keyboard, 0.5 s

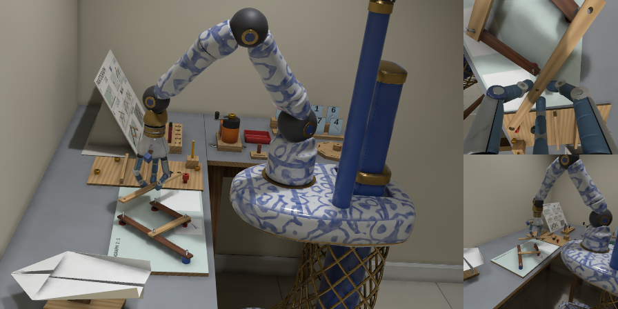R -150 777 1512, 0 100 -3, -83 2 55, 25, tips 0 -22 147, 16 10 147, -18 10 146. Base. Camera 862, 4 40 91, 99 -10 0

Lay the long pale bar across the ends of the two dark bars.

> d3 f14 s7 e6 x15
